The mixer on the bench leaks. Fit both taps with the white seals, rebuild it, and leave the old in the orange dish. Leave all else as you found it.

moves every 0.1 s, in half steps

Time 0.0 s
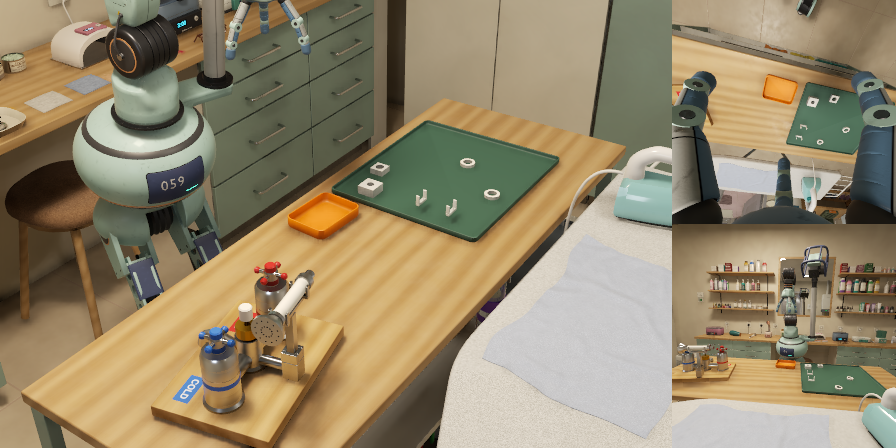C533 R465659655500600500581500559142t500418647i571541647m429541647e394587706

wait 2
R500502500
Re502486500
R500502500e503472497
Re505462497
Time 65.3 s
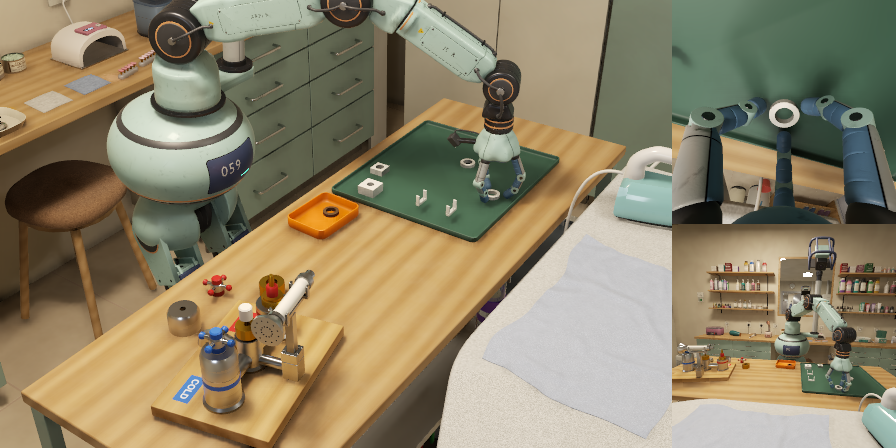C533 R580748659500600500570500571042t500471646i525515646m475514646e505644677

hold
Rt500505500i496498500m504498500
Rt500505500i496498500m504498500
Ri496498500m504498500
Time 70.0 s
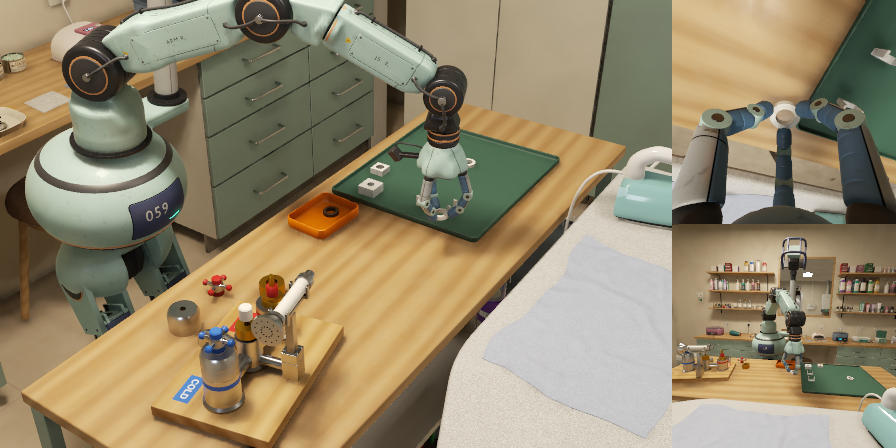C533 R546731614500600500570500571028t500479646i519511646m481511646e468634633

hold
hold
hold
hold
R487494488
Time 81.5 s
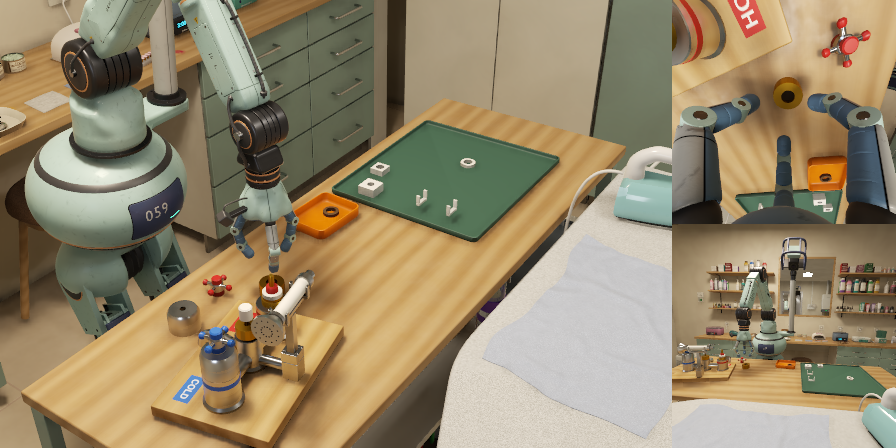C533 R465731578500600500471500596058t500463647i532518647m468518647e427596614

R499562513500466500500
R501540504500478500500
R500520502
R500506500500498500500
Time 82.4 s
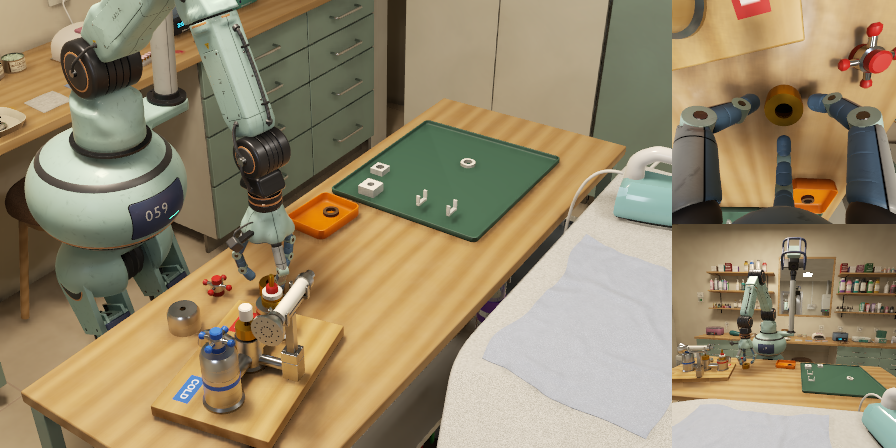C533 R465741579500600500458500591058t500463647i532518647m468518647e433604610

R502536500
R500522500
R498508502
hold
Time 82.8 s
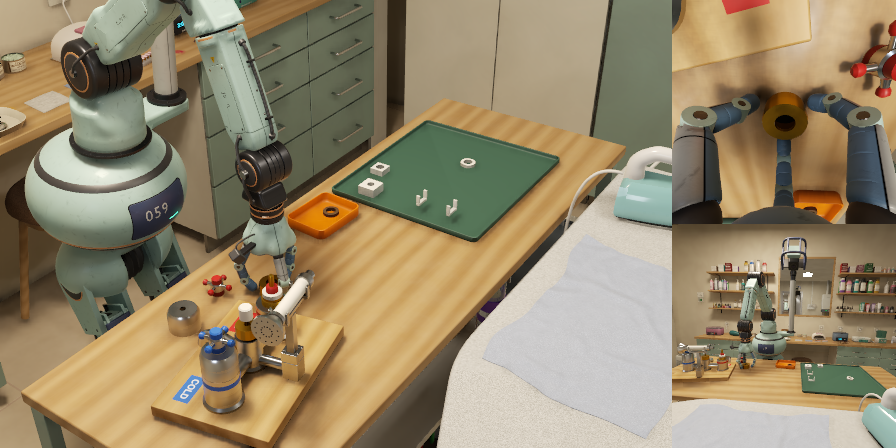C533 R465747579500600500458500591058t500463647i532518647m468518647e436607608

R500500500t500506500i495497500m505497500
hold
Rt500506500i495497500m505497500
Rt500506500i495497500m505497500
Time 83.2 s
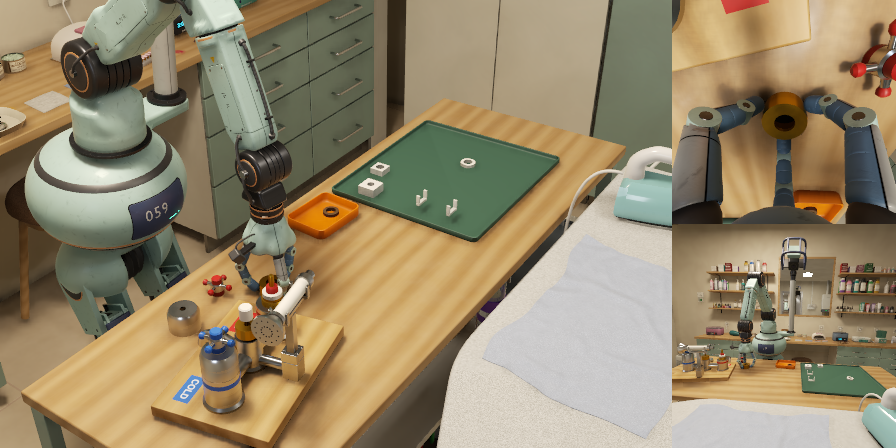C533 R465747579500600500458500591048t500468647i528516647m472516647e436607608

Rt500506500i495497500m505497500
Rt500501500i499500500m505497500
Rt500504498i495497498m504498498
Rt500508497i489494496m509495496
Rt500510496i488493495m510494495
Rt500510497i487492495m512493495
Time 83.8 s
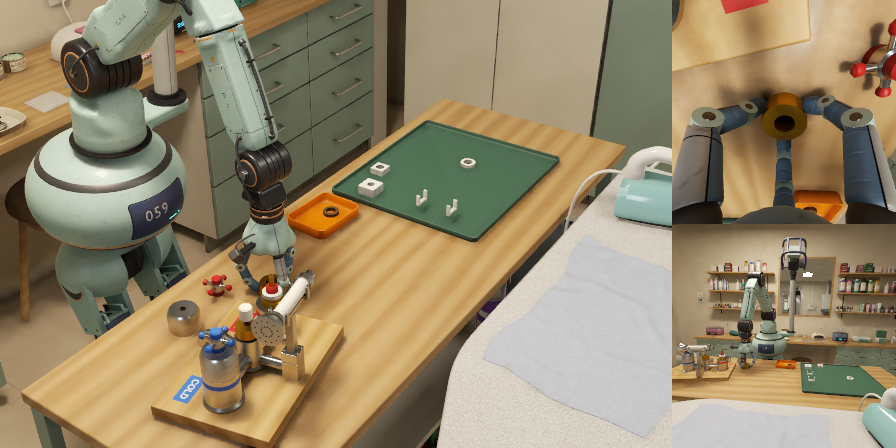C533 R465747579500600500458500591043t500471647i526515647m475514647e436607608

Rt500511496i486491494m513493495
Rt500512496i485491494m514492494
hold
R500496500
R500482500
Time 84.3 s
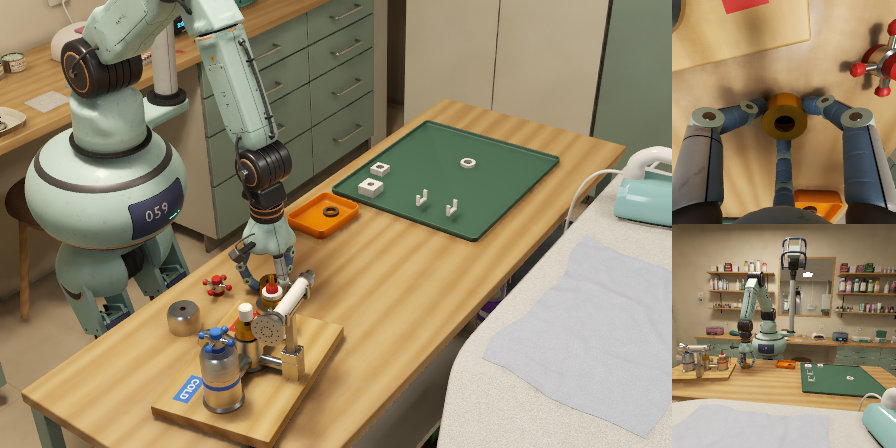C533 R465747579500600500458500591042t500471646i526515647m475514646e436607608

R500462500
R500436500
R500414498
R499406486
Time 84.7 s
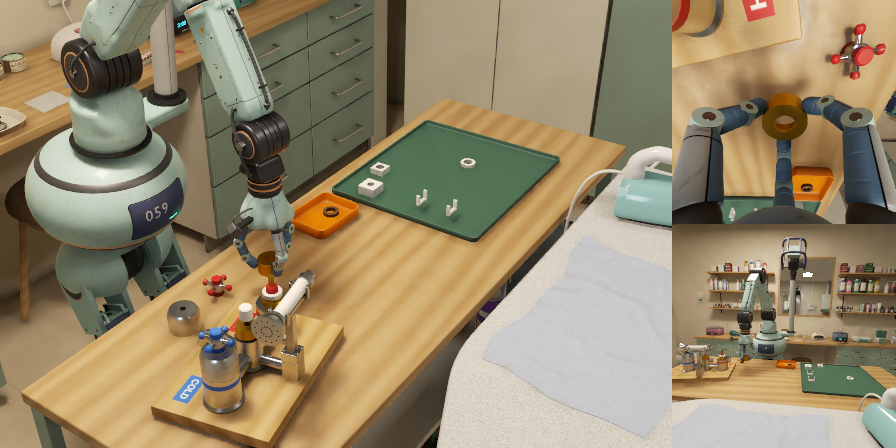C533 R465734579500600500458500591042t500471646i526515647m475514646e430599613

R501408469
R504422446
R506438427
R508448414
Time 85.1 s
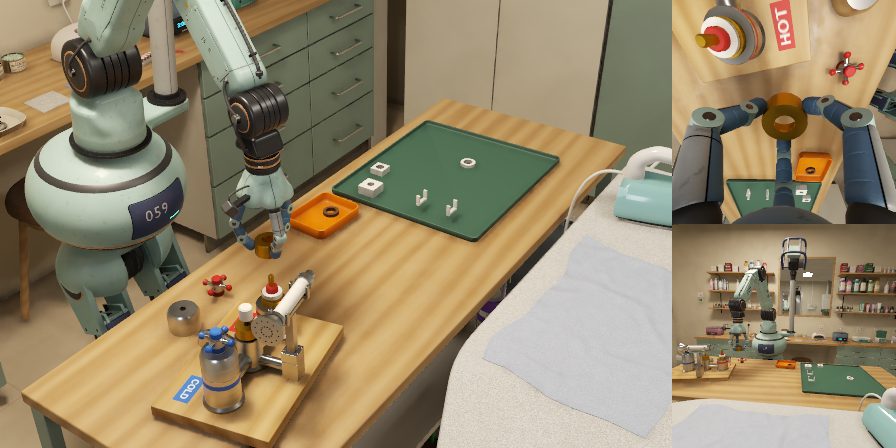C533 R466715566500600500458500591042t500471646i526515647m475514646e423594615

R507454412
R508458416
R507462423
R505478441
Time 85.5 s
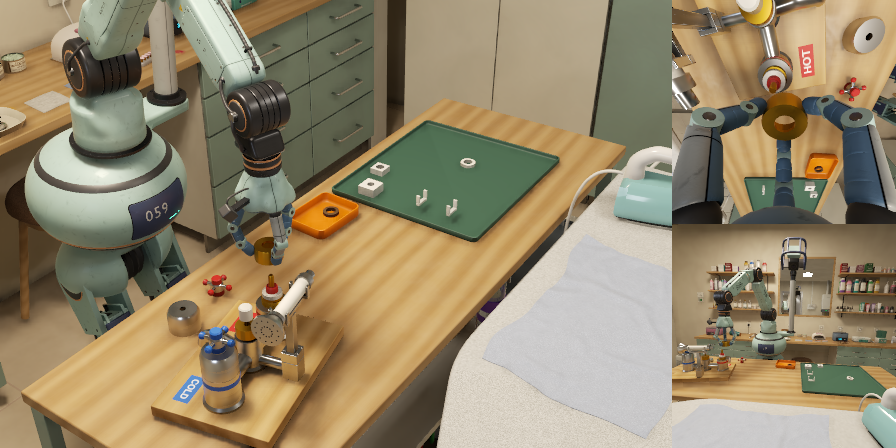C533 R467707550500600501458499591042t500471646i526515647m475514646e423598608

R503496458
R502522479
R501542494
R502550500
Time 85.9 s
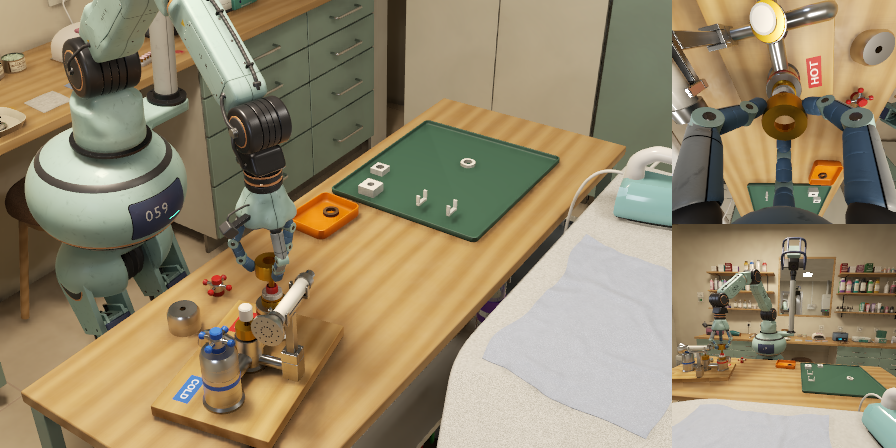C533 R468713544500600501458499591042t500471646i526515647m475514646e424602604

R502550500
R500544500
R500534500
R500518502
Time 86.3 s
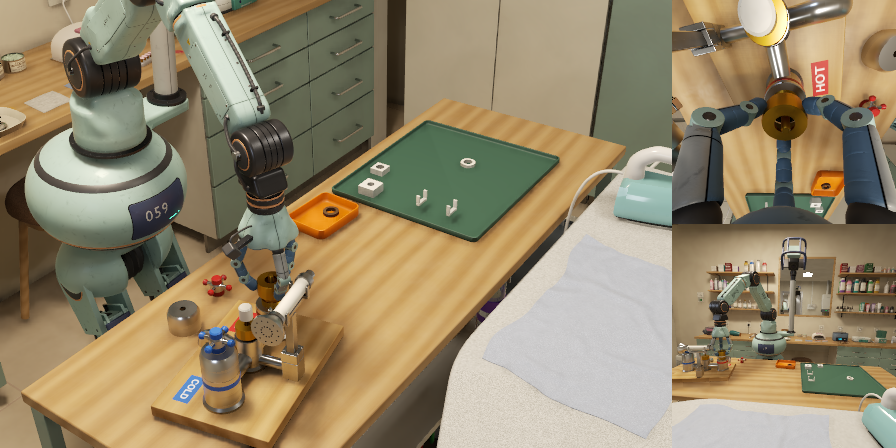C533 R468721544500600500458500591042t500471646i526515647m475514646e427606601

hold
R500500500
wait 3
R500500500
R500504500
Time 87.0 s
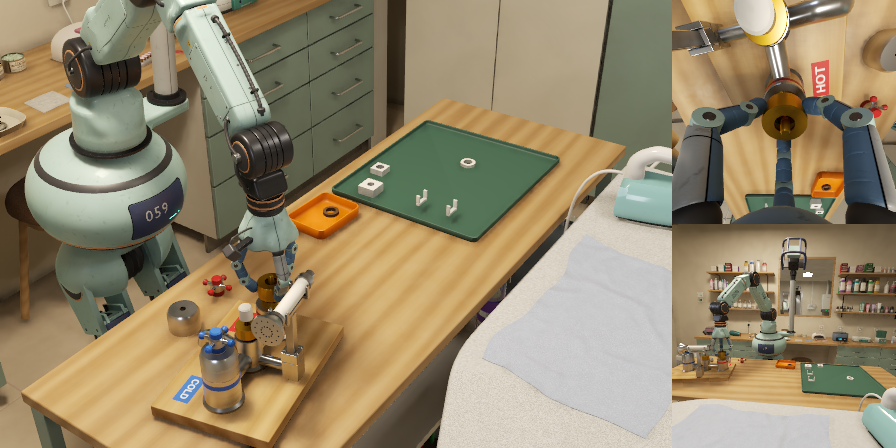C533 R468722544500600500458500591042t500471646i526515647m475514646e427607600

R500510498
R500510498
R500510500
R500510500
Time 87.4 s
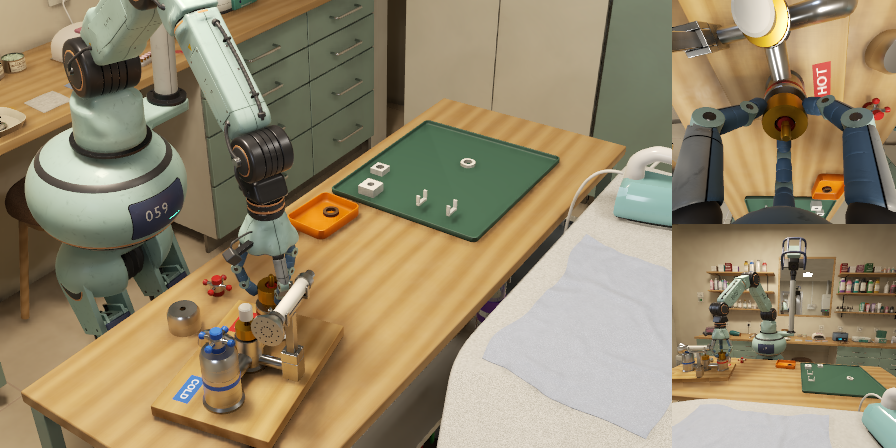C533 R468723544500600500458500591042t500471646i526515647m475514646e427607600

R500510500
hold
hold
hold
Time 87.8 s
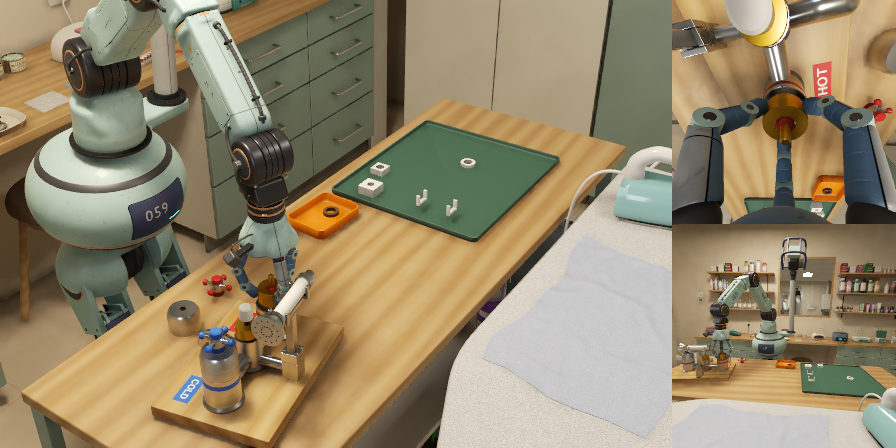C533 R468725544500600500458500591042t500472646i526516647m475515646e428608599

R500500500500512500500
R500500500500530500500
R500500500500554500500
R500500500500574500500
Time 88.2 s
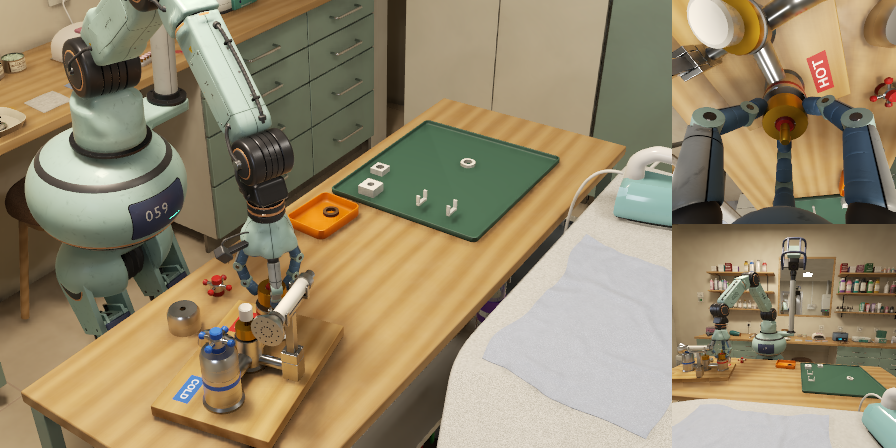C533 R468725544500600500480500598042t500472646i526515647m475515646e428608600

R500500500500590500500
R500500500500602500500
R500500500500608500500
R500500500500606500500
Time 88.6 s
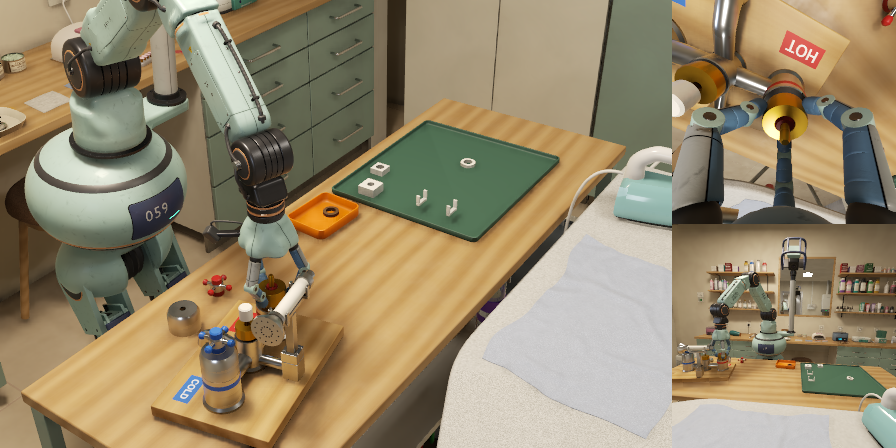C533 R468725544500600500559500581042t500472646i526515647m475515646e428608600

R500500500500606500500
R500500500500606500500
R500500500500608500500
R502500500500606500500
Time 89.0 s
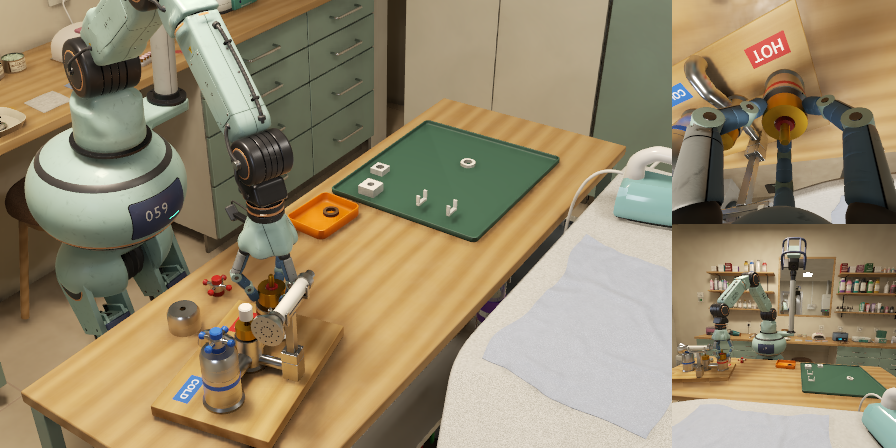C533 R468725544500600500599500513042t500472646i526515647m475515646e428608600

R502500502500606500500
R502500502500606498500
R502500500500608498500
R502500500500606500500
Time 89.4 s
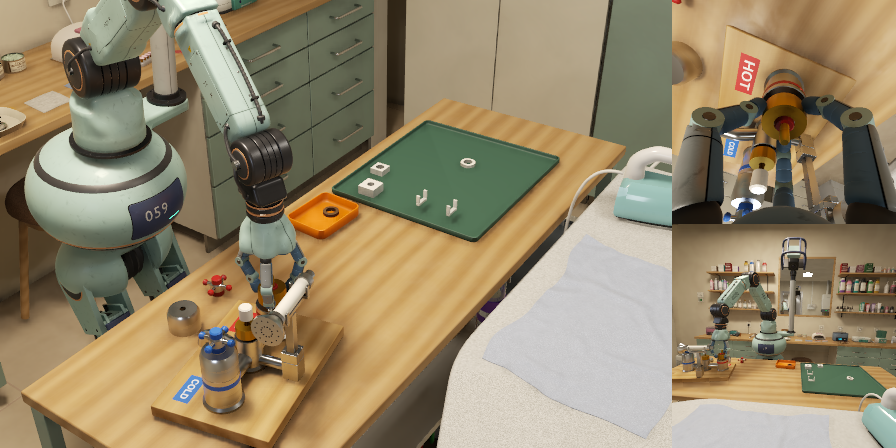C533 R468725544500600500579500438042t500471646i526514647m475514646e427608600

R502500500500606500500
R502500500500608500500
R502500500500606500500
R502500500500604498500
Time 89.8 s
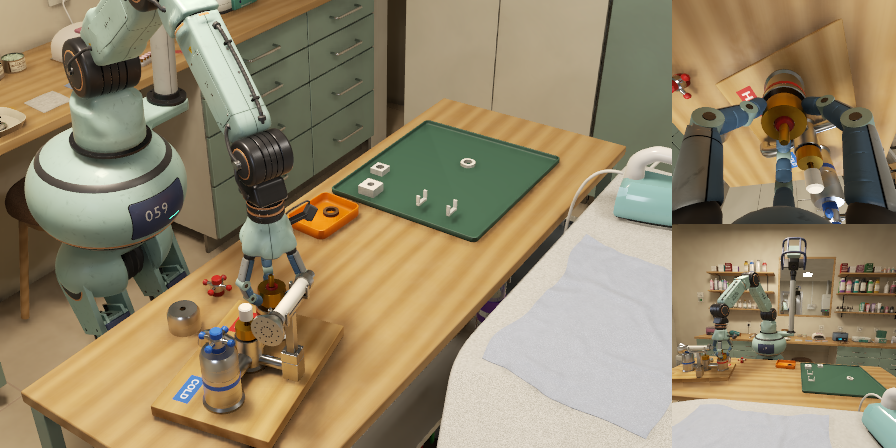C533 R468725544500600500511500401042t500471646i526514647m475514646e428608599

R502500500500606498500
R502498500500608500500
R504498499500606500500
R502500498500606500500
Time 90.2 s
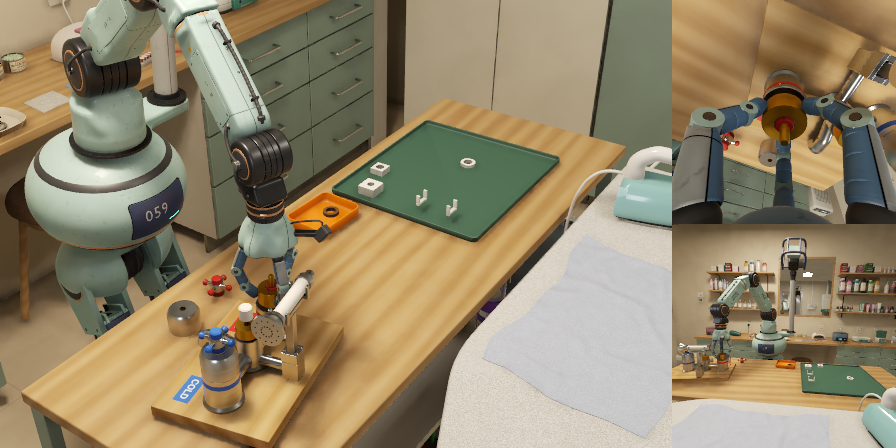C533 R468725544500600500435500424042t500471646i525515647m475514646e427608600

R502498498500606500500
R502498498500606500500
R502498498500606500500
R502498498498606500500
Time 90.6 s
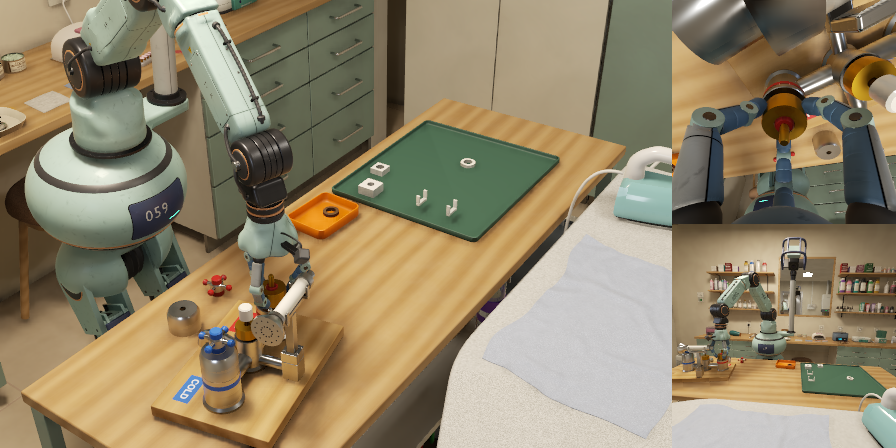C533 R468725544500600500400500494042t500471646i525515647m475514646e427608599

R502498498498606500500
R502498498500602500500
R500498498500590500500
R500498498500568500500
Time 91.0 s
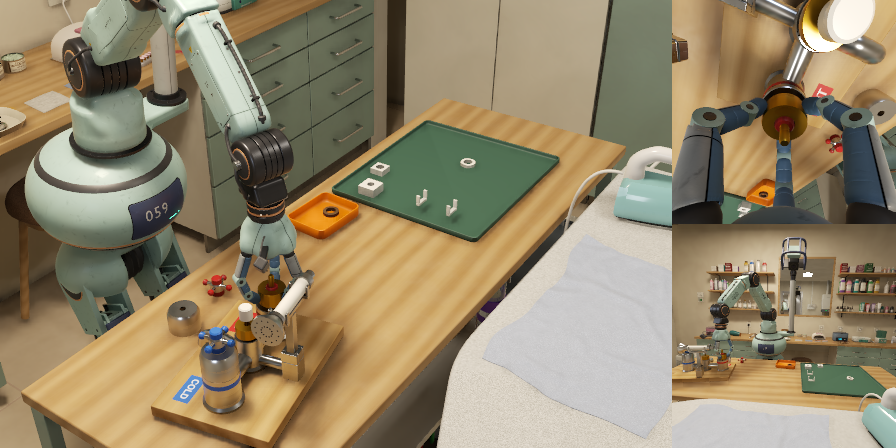C533 R468725544500600500420500560042t500472646i526515647m475514646e428608600

R500498498500540500500
R500498498500514500500t500511496i484492493m515492494
hold
hold
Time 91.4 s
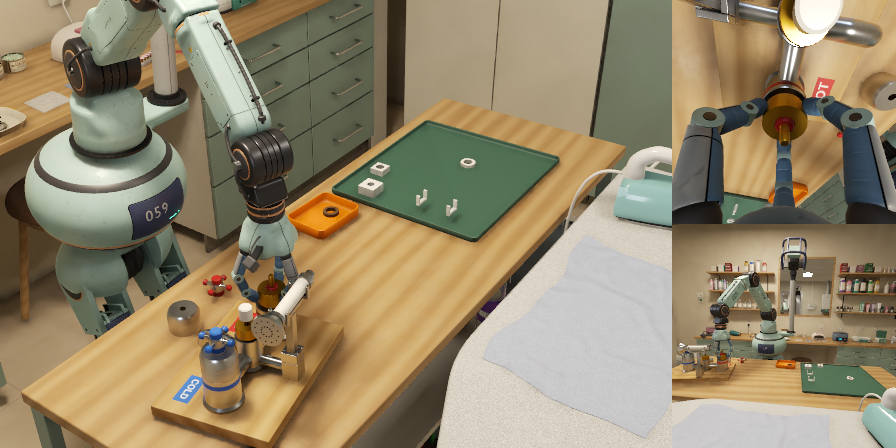C533 R468725544500600500428500569042t500472646i525515647m475515646e428608599

R500498500500498500500t500505498i492495497m508496497
R500498500500494500500t500499500i500499500m501500500
R500498500500482500500t500498500i502501500m498501500
R500500498500468500500t500496500i504502500m497502500
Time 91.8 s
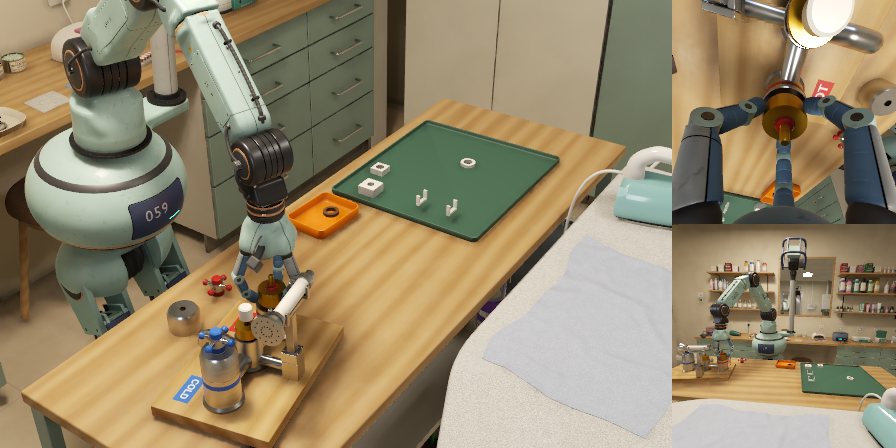C533 R468725544500600500422500562046t500470647i527516647m473515647e428608600

R500500500500436500500t500494500i505502500m496503500
R500500500500406500500t500495500m496503500
R500500500500392500500m498502500
R500500500500390500500i501500500
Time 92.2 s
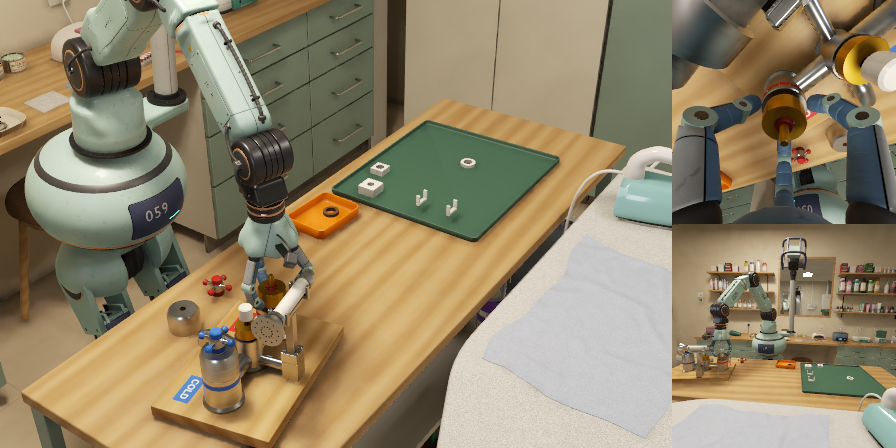C533 R468725544500600500400500497056t500464647i531518647m469518647e428608599

R500500500500390500500
R500500500500390500500
R498500502500390500500
R498500502500390500500m500499500
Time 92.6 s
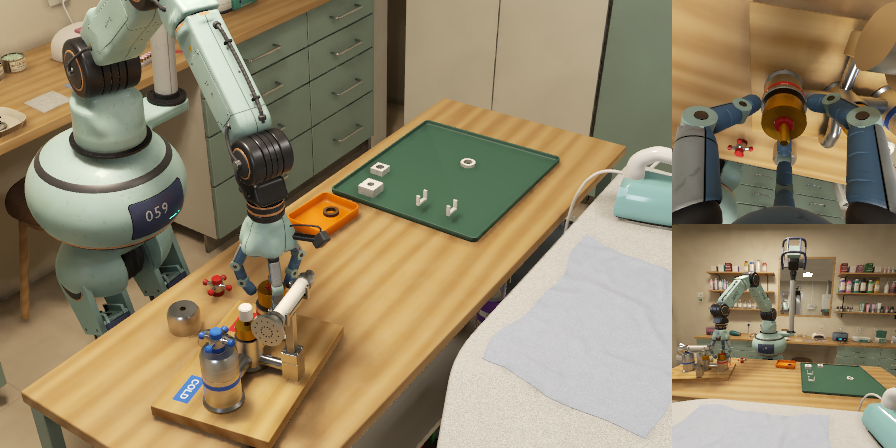C533 R468725544500600500435500424056t500464647i531518647m469518647e428608600

R500500500500390500500
R500500500500390500500
R500500500500390500500
R500500500500390500500
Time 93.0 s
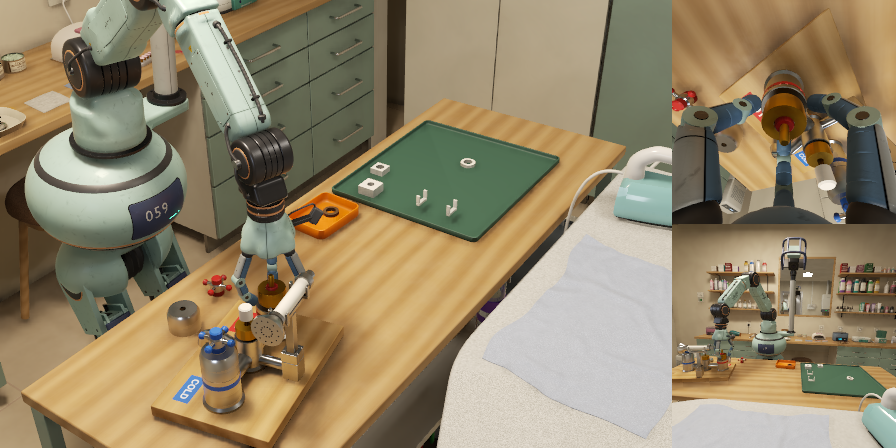C533 R468725544500600500513500401055t500464647i531518647m469518647e427608600

R500500500500390500500
R500500500500390500500
R500500500500388500500
R500500500500390500500
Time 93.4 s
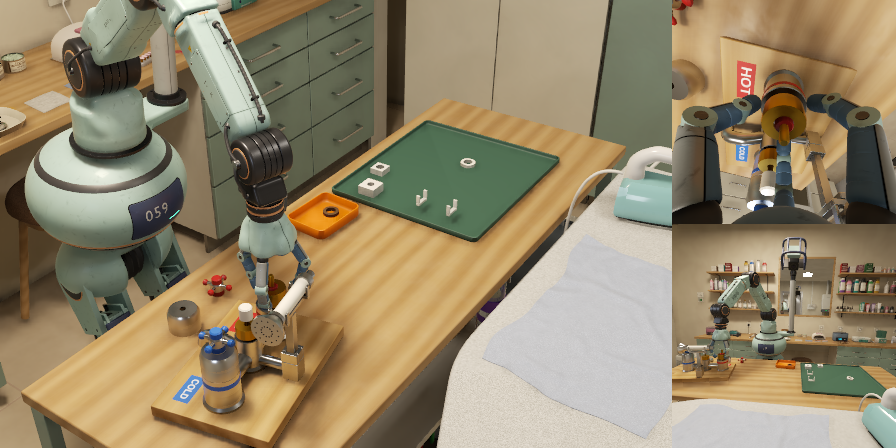C533 R468725544500600500576500434055t500464647i531518647m469518647e427607600

R500500500500388500500
R500500500500390500500
R500500500500390500500
R500500500500390500500
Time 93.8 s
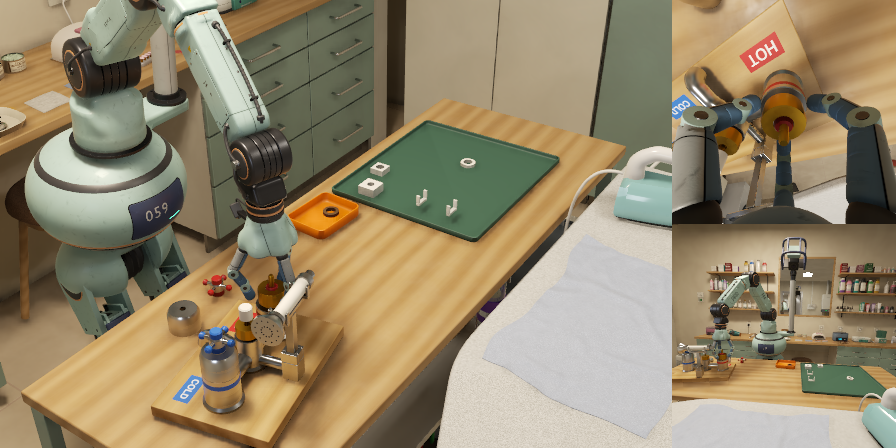C533 R468725544501600500597499523055t500464647i531518647m469518647e427608600

R500500500498390500500
R500500500498390500500
R500500500500390500500
R500500500500390500500t500505500i495497500m505498500
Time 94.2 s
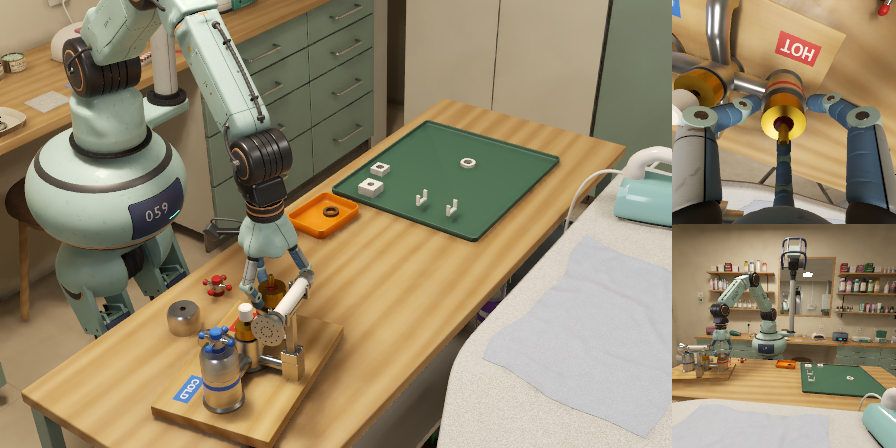C533 R468725544500600500557500582055t500464647i531518647m469518647e427608600

R500500500500390500500
R500500500498390500500t500505500i495497500m505497500
R500500500498398500500t500505500i495497500m505497500
R500500500500412500500t500505500i495497500m501499500
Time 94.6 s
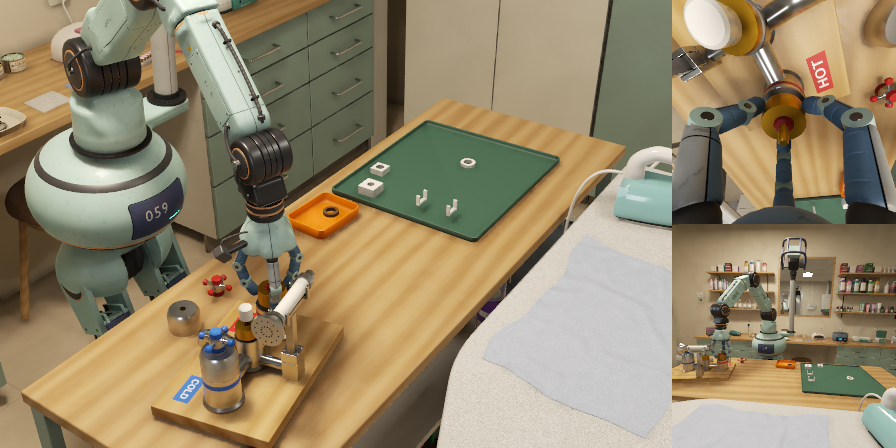C533 R468725544500600500472500596045t500470647i526515647m474515647e427607600

R500500500500452500500t500502499i496498498m504498498
R500500500500494500500t500506497i491494496m509496496
R500500502500528500500t500510496i487491494m515493494
R500500500500552500500t500511496i486491494m515492494
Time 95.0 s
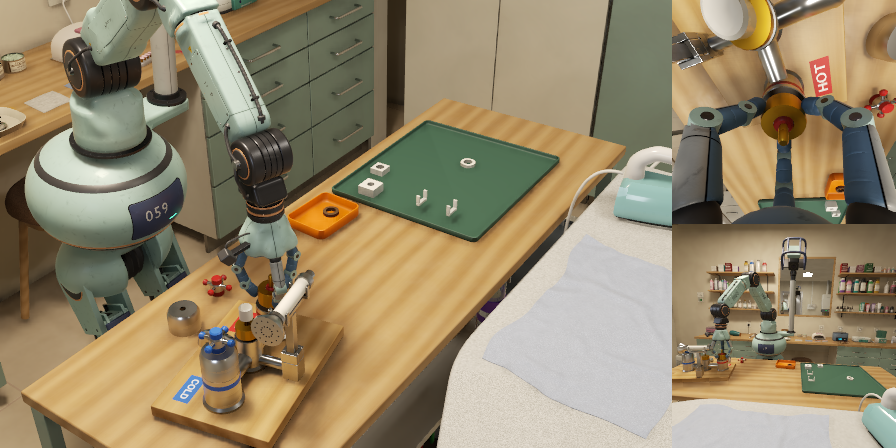C533 R468725544500600500473500596042t500470646i526514647m475515646e427608600

R500500500500578500500m513492495
R500498500500600500500
R500498500500606500500
R500500500500610500500
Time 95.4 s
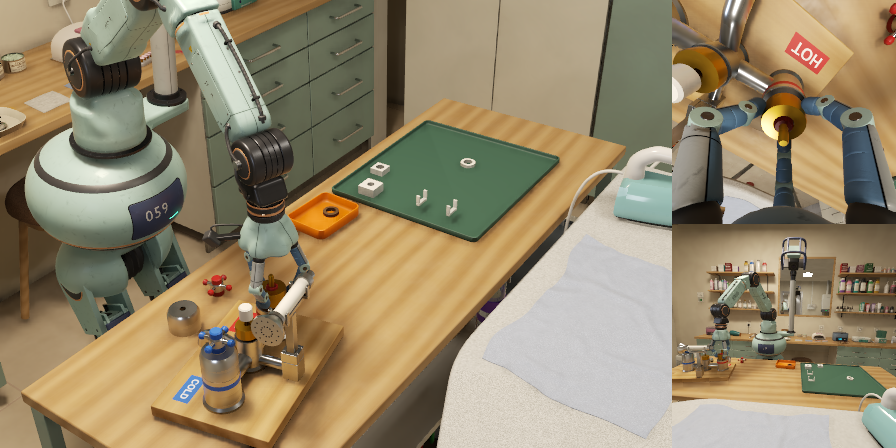C533 R468725544500600500546500589042t500470646i525514647m475514646e428608600

R500500500500610500500
R500498500500608500500
R498498500502610500500
R498500500500610498500
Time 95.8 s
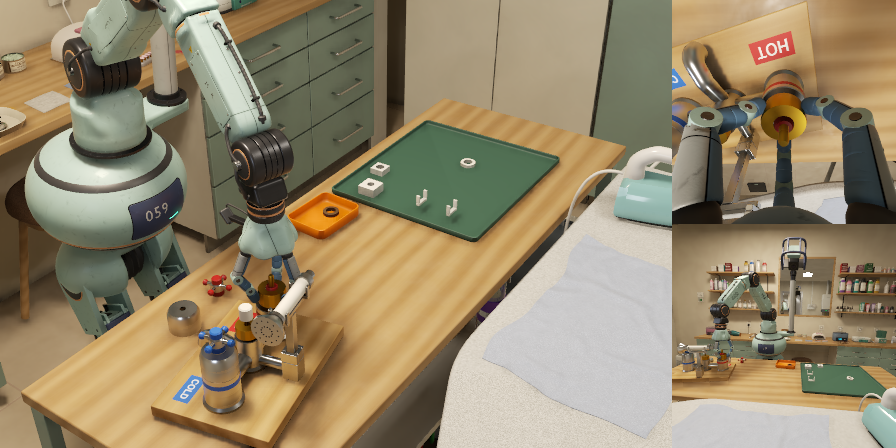C533 R468725544500600500593500536042t500470646i525514646m475514646e428608600

R500500500500610500500
R500498502500610500500
R500498500500610500500
R500500500500610500500
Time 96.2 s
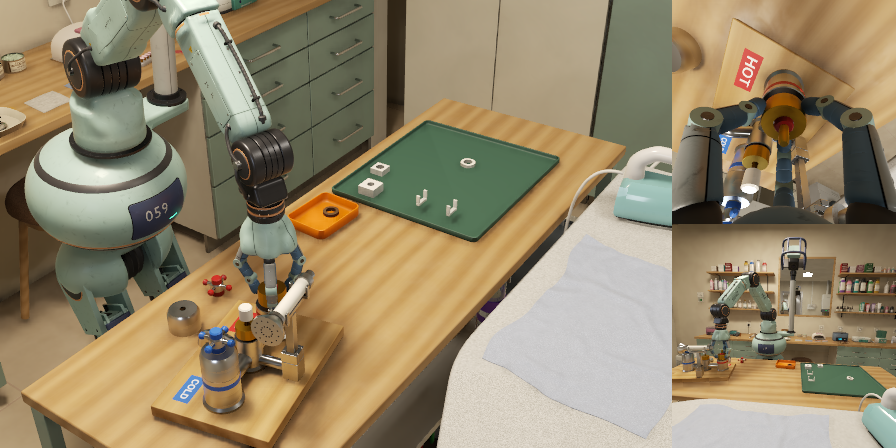C533 R468725544500600500584500447042t500471646i525515646m475514646e428608600

R500500502500610500500
R500498502500610498500
R500498500500610498500
R500500500500610500500
